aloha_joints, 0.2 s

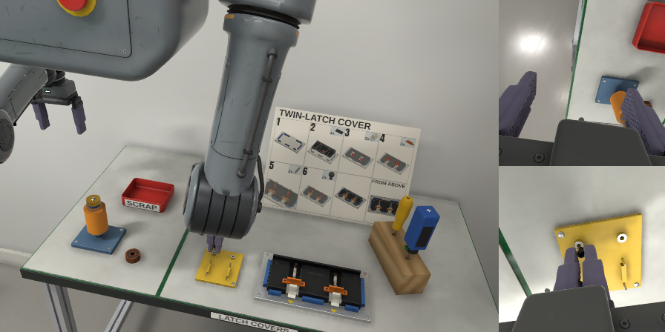R joints -22 -4 -16 84 21 -62 -6, 240 -139 848, 0 0 -100, 0 -100 0, 8. L joints -10 -5 14 110 4 -100 -19, 360 309 1049, 0 -6 -100, -1 -100 6, 94. Torso joints 725. Base. Camera -504 -308 1614, 82 11 -56, 19 -98 8
[-0.173, -0.089, 0.241, 1.922, 0.065, -1.746, -0.323, 1.00, -0.380, -0.076, -0.275, 1.466, 0.375, -1.087, -0.108, 0.08, 0.725, 0.000, 0.000, 0.000]

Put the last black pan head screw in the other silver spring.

[-0.173, -0.089, 0.241, 1.922, 0.065, -1.746, -0.323, 1.00, -0.418, -0.053, -0.211, 1.564, 0.332, -1.144, -0.133, 0.00, 0.725, 0.000, 0.000, 0.000]
